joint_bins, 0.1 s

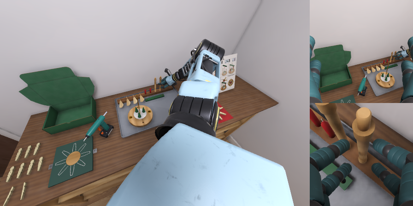R joints -16 101 -54 65 -135 -39 -29, 352 -707 100, 72 -2 -70, -3 -100 0, 28, tips 19 -22 131, 19 22 131, -19 22 131, -19 -22 131. L joints 72 43 2 124 -79 79 -72, 349 134 685, 47 -88 -7, -88 -47 -1, 112, tips 19 66 131, 19 -66 131, -19 -66 131, -19 66 131. Torso joints 757. Base. Head -63 49. Camera 88 -71 654, 30 -58 -76, -89 -46 0

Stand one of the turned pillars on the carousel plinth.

128 128 127 128 129 128 127 63 128 128 128 128 128 128 128 128 128 128 128 128 128 128 128 128 128 128 128 255 128 128 128 128 128 128 128 128 128 128 128 128 128 128 128 128 128 128
